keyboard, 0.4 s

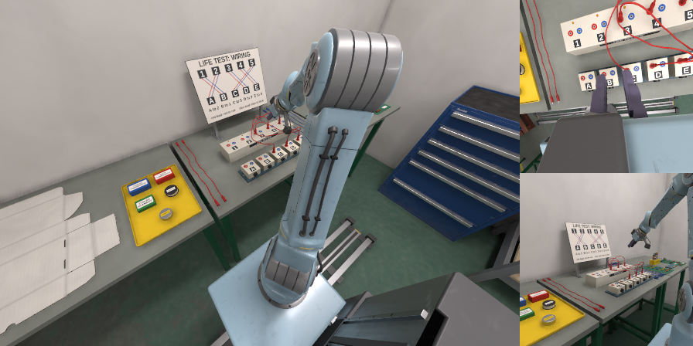R 44 375 650, -38 78 50, 80 1 59, 21. Base. Camera 1497, 0 74 67, 100 0 0

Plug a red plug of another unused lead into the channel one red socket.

> a79 f10 s50 k16 l12
